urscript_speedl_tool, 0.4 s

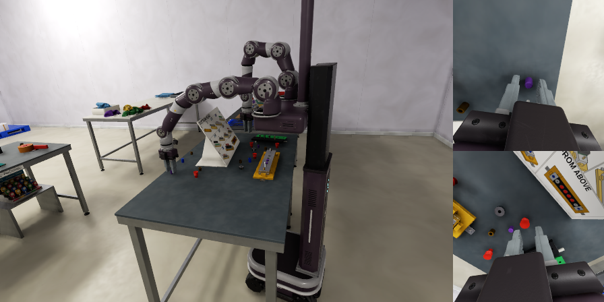R 111 447 1491, 0 100 0, -67 0 75, 25. L -345 543 1159, 0 100 0, -88 0 48, 33. Base. Camera 569, -3 36 93, 100 7 0

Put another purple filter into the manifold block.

speedl(in_tool([0.000, 0.000, 0.000, 0.00, 0.00, 0.00]), a=5) # right
rq_move(187) # right
speedl(in_tool([0.000, -0.001, 0.002, 0.01, 0.00, 0.00]), a=5) # left
rq_move(255) # left
set_base([0.000, 0.000, 0.000])
